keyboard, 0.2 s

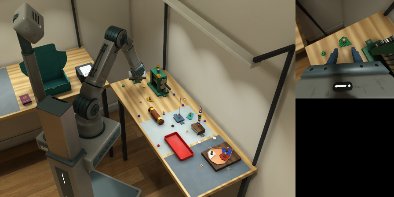R -79 1356 1745, -5 80 60, 100 -1 9, 44. Base. Camera 1417, 0 66 75, 100 0 0

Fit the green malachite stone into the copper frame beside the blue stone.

> a2 f10 w15
